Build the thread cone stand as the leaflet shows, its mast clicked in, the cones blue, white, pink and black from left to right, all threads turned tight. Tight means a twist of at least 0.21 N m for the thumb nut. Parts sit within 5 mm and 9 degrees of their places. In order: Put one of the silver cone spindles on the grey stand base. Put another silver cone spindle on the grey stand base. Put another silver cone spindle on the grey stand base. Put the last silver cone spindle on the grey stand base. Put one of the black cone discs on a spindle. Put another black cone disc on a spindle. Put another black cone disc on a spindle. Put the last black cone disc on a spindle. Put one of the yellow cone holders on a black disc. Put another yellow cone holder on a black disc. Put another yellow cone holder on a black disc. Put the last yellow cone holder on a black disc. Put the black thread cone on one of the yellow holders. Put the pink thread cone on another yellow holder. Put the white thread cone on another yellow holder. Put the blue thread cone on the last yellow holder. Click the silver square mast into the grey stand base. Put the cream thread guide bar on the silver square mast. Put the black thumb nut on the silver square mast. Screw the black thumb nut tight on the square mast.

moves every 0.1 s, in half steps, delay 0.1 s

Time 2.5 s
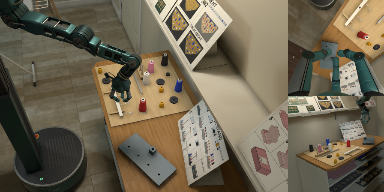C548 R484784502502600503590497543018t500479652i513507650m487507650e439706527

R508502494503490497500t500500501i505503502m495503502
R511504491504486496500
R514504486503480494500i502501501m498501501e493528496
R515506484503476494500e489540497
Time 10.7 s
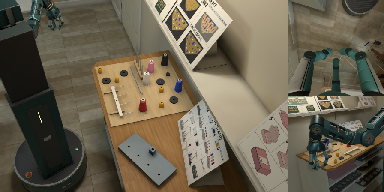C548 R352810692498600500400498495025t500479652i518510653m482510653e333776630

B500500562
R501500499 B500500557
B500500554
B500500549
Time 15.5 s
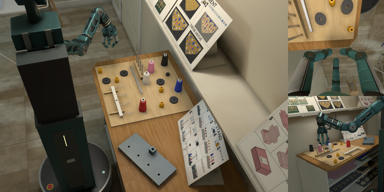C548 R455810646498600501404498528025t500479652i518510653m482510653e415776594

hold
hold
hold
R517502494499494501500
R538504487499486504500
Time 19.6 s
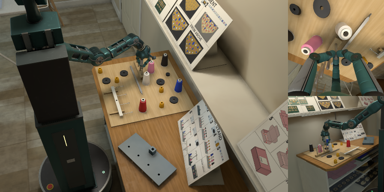C548 R512830619500600500406500466004t500490652i509505652m491505652e443775573

R499474499
R500462500
R500458500
R500458500
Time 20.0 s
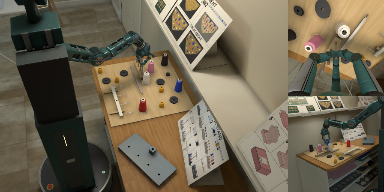C548 R512825619500600500406500466004t500490651i509505652m492505651e443774573

R499466499
R500480500
hold
hold
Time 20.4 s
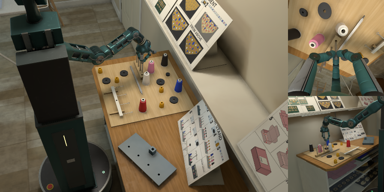C548 R512819619500600500406500466004t500490651i509505652m492505651e443773574

hold
R510494496501500496500
R523488494506498491500
R535484490508498486500
R544480490510498484500
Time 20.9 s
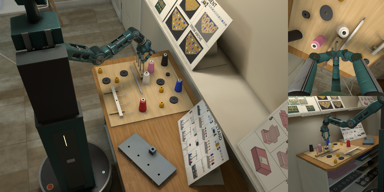C548 R514818619502600502406503466004t500490651i509505652m492505651e444773573

R539482491508498486500
R531486494507498490500
R516494496
R506496497503500497500
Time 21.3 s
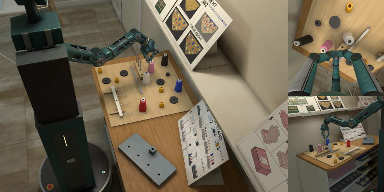C548 R523814617512599508407514465004t500490651i509505652m492505651e446774570

hold
hold
B500500499
B500500495
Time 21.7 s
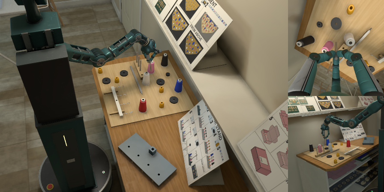C548 R523814617513599509408515465004t500490651i509505652m492505651e445774570

B500500488
B500500478
B500500469
R501500499 B500500460
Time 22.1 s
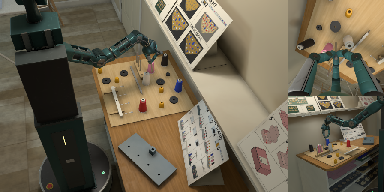C548 R527814611513599508406515469004t500490651i509505652m492505651e448774567

B500500452
R501498499 B500500444
R500498497 B500500438
R500498497 B500500432
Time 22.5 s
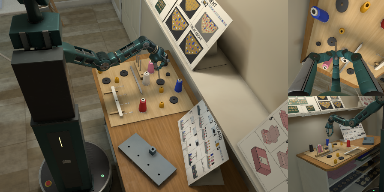C548 R538814594514599506403515481004t500490651i509505652m492505651e454774561

R500500497t500521486i471484475m528485477 B500500427
B500500422
B500500419
B500500416
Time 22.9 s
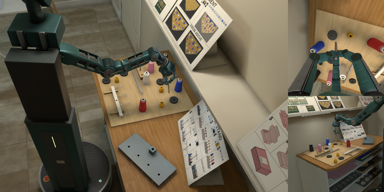C548 R552814562515599503401515501003t500490651i509505651m492505651e463774547

Ri471484476m528485477 B500500414
Ri471484476m528485477 B500500413
Ri471484476m528485477 B500500414
Ri471484476m528485477 B500500416
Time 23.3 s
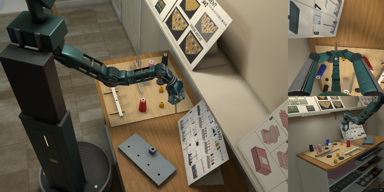C548 R560814516515599499405515528003t500490651i509505651m492505651e470774524

Ri471484476m528485477 B500500418
Ri471484476m528485477 B500500422
Ri471484476m528485477 B500500426
Ri471484476m528485477 B500500432
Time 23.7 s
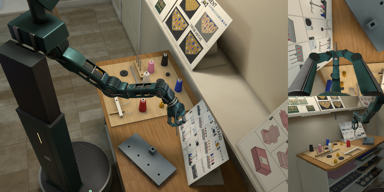C548 R556814478515599496414515550003t500490651i509505651m492505651e471774507

Ri471484476m528485477 B500500437
Ri471484476m528485477 B500500444
R500498503499500501500i471484476m528485477 B500500452
Ri471484476m528485477 B500500460
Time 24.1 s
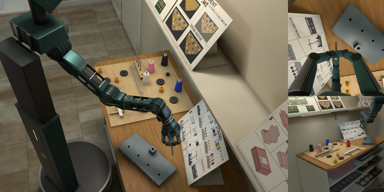C548 R547814450514599493425515564003t500490651i509505651m492505651e469774494

Ri471484476m528485477 B500500469
Ri471484476m528485477 B500500477
Ri471484476m528485477 B500500487
R500500503i471484476m528485477
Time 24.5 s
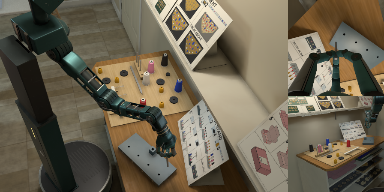C548 R541814437513599492430515570003t500490651i509505651m492505651e467774489

Ri471484476m528485477
Ri471484476m528485477
Ri471484476m528485477
Ri471484476m528485477
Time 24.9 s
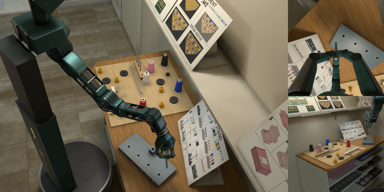C548 R541814437513599491430515570003t500490651i509505651m492505651e467774489

Ri471484476m528485477
Ri471484476m529485477
Ri471484476m529486477
Ri471484476m529486477
Ri471484476m529486477
Ri471484476m529486477
R497500497501504501500i471484476m529486477
R491502492504510504500t500521487m529486477
R486504483509518508500m529486477
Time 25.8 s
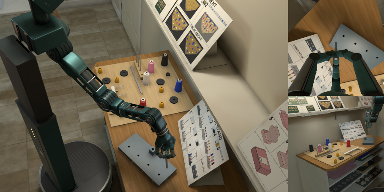C548 R541814437512599492432514572003t500490651i509505651m492505651e468773489

R480504478511526511500m529486477
R477506475511530514500m529486477
R474510478510530513500m529486477
R481522485507520510500m529486477
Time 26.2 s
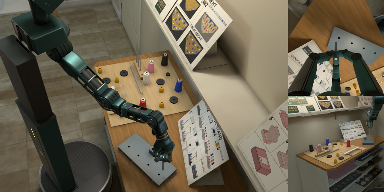C548 R537816433504600498443504582003t500490651i509505651m492505651e470767485

R491536494m529486477
R499530499m529486477
R500516500m529486477
R500502500499502499500m529486477
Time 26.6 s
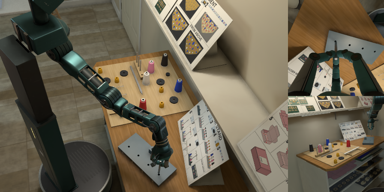C548 R534822431499600501451499587003t500490651i509505651m492505651e472762483

Rm529486477
Rm529486477
Rm529486477
R501502501m529486477
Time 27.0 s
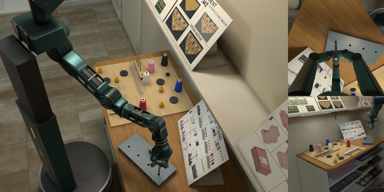C548 R534822431500600501451499587003t500490651i509505651m492505651e472763483

R501506501m529486477
R501510501m529486477
R500510500m529486477
R500510500m529486477
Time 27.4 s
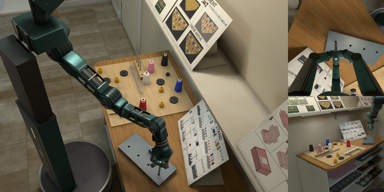C548 R535824431499600501451499587003t500490651i509505651m492505651e472763483

R500510500m529486477
R500512500i471484475m529486477
R500510500i471484475m529486477
R500510500m529486477
